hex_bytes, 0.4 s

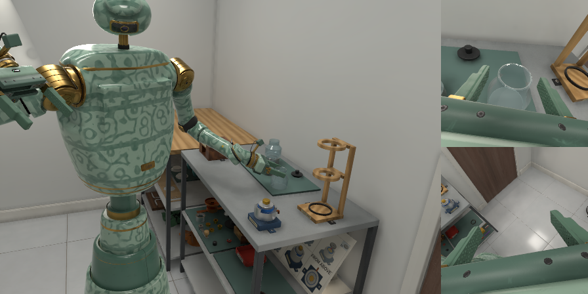R -350 200 690, 73 64 -22, -25 -4 -97, 110. L 291 585 1360, 94 34 7, 7 0 -100, 78. Base. Camera 673, 2 34 94, 100 -5 0

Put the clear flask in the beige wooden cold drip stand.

8008008008008008000007F5805800800800800A3A800800800
